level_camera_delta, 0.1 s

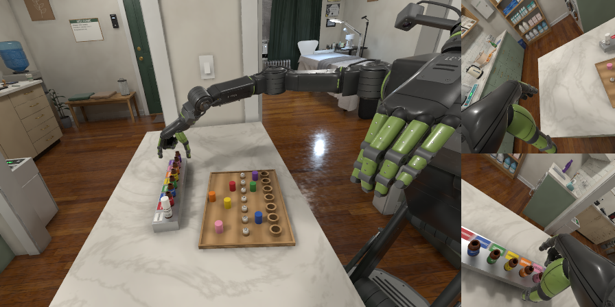R -224 396 743, -4 100 -1, -100 -4 2, 58, tips 15 -2 124, 15 98 125, 6 43 75, -10 40 66, -21 39 60. L 205 176 270, 0 100 0, 91 0 41, 96, tips 15 12 123, 21 -106 124, 4 -106 125, -13 -107 122, -28 -104 102. Base. Camera 511, -3 48 88, 100 6 0

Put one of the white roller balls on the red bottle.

R521496475500497500484t500512500i500487500m501500500r500500500l500500500 L500500500 B500500500
